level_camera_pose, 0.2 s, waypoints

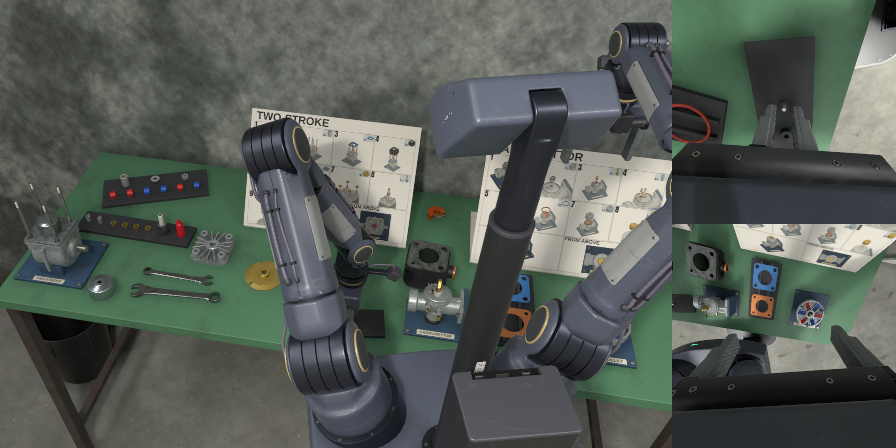R 503 709 967, 0 100 0, 100 0 10, 110. L 53 1103 896, 0 100 0, -17 0 -99, 18. Base. Camera 1137, 1 68 73, 100 -2 0
R626677492500600500600500510110 L513776474500600500483500401018 B500500500

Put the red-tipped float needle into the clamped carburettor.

hold
